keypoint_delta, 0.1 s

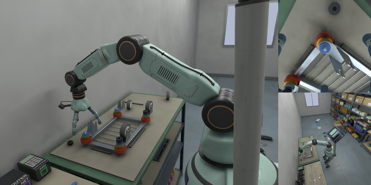R -308 472 854, 0 100 0, 30 0 96, 142, tips 0 -82 146, 70 41 147, -70 41 147. Base. Camera 607, -2 34 94, 100 4 0

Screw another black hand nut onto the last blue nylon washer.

R497498500509500509492500491t500513500i490494500m510494500 B500500500
